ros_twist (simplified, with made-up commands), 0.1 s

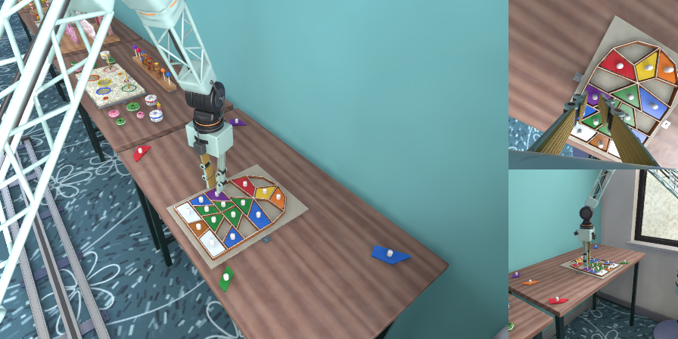R 672 385 66, 0 0 -100, 35 -94 0, 30. Base. Camera 278 -363 863, 45 60 -66, 80 -60 0

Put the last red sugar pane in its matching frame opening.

twist: {linear: {x: -0.046, y: 0.152, z: 0.035}, angular: {x: 0.01, y: -0.01, z: 0.25}}
gripper: {position: 0.030}
cmd_vel: {linear: {x: 0.000, y: 0.000}, angular: {z: 0.00}}
